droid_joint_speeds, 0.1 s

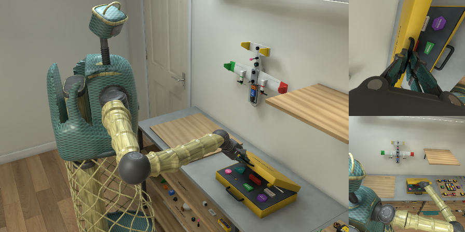R joints 97 89 73 124 -114 -41 116, 671 -445 233, 64 21 -74, -70 -24 -67, 10. Torso joints 792. Base. Camera 80 -1703 1188, 17 87 -46, 98 -20 -2

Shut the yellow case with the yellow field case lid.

[-0.12, 0.07, -0.20, 0.02, -0.11, 0.01, -0.04, 1.00, 0.000, 0.000, 0.000, 0.00]
